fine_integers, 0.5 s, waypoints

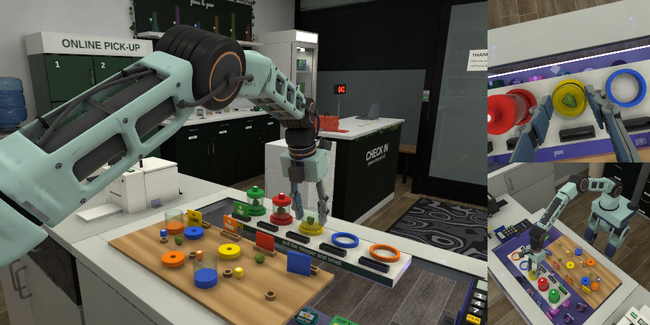R 761 60 72, 29 1 -96, 8 -100 1, 54. Base. Camera 53 -353 420, 72 65 -25, 67 -74 -1
76107,5973,7206,-31017,-1314,-4637,5391,0,0,0

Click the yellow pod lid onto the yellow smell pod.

76160,5964,8565,-31021,-1316,-4660,6304,0,1,0
